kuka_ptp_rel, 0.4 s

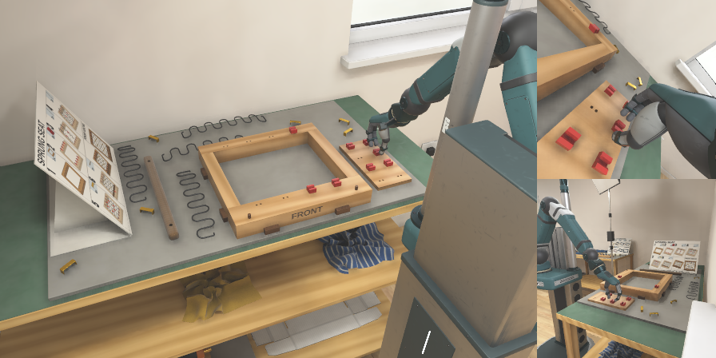R joints -89 29 112 2 -1, 54 565 52, 1 0 -100, 0 100 0, 32, tips 15 23 124, 21 70 125, 4 70 125. Torso joints 569. Base. Camera -668 -417 830, 28 74 -61, 93 -36 -1

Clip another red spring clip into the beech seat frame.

PTP_REL {A1 -0.07, A2 0.90, A3 -0.01, A4 -0.74, A5 0.03}
